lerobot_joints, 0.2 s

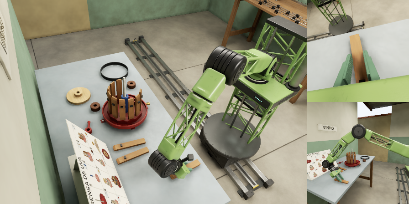R joints -14 62 77 12 84 12, 828 246 815, -70 4 -71, 6 100 -1, 29. Torso joints 638. Base. Camera 1349 596 1819, -44 -57 -70, -83 56 7
{"j1.pos": -14.2, "j2.pos": 61.7, "j3.pos": 77.3, "j4.pos": 12.2, "j5.pos": 84.3, "j6.pos": 11.9, "grip.pos": 27, "t1.pos": 638.3, "forward.pos": 0.0, "left.pos": 0.0, "turn_left.pos": 0.0}

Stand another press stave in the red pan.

{"j1.pos": -13.4, "j2.pos": 58.5, "j3.pos": 80.3, "j4.pos": 11.3, "j5.pos": 81.1, "j6.pos": 11.2, "grip.pos": 14, "t1.pos": 638.7, "forward.pos": 0.0, "left.pos": -0.2, "turn_left.pos": 0.0}
